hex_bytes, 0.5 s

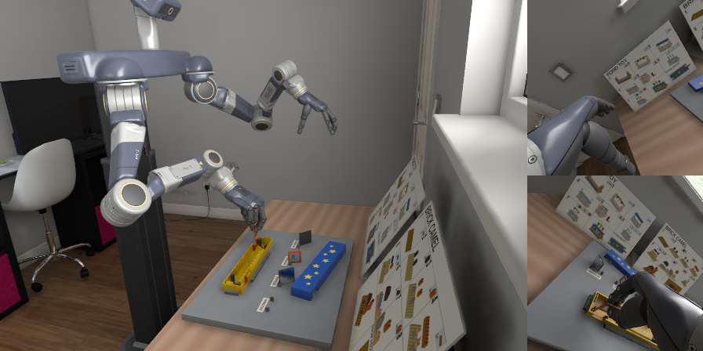R -50 484 1010, 9 99 -4, 92 -10 -39, 0, tips 15 39 124, 25 50 125, 7 53 125, -10 42 56, -22 42 51. L 173 253 1286, 0 100 0, -95 0 33, 96, tips 15 12 123, 21 -106 124, 4 -106 125, -13 -107 122, -28 -104 102. Base. Camera 579, -2 30 95, 100 5 0

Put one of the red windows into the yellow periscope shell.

8047F084F800800800FFF800800800800800800800800800800800800800800800800800800800800800000800800800800800800800800800800800800800800800800800800
